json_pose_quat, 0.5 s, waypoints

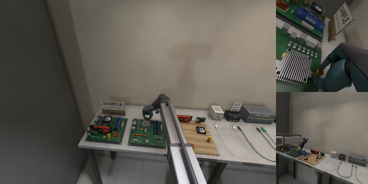R 854 114 46, 0 1 -100, 38 92 1, 3, tips 18 32 122, 16 65 122, 6 35 81, -8 30 74, -17 31 64. Base. Camera 45 173 782, 85 1 -52, 2 -100 0
{"arm": {"position": [0.854, 0.114, 0.046], "rotation": [0.003, -0.195, -0.981, -0.005], "gripper": 0.003, "thumb": [0.018, 0.032, 0.122], "index": [0.016, 0.065, 0.122], "middle": [0.006, 0.035, 0.081], "ring": [-0.008, 0.030, 0.074], "little": [-0.017, 0.031, 0.064]}, "base": [0.000, 0.000, 0.000]}

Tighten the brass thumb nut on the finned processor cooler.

{"arm": {"position": [0.853, 0.114, 0.046], "gripper": 0.000, "thumb": [0.005, 0.041, 0.121], "index": [0.028, 0.057, 0.121], "middle": [0.006, 0.035, 0.080]}}
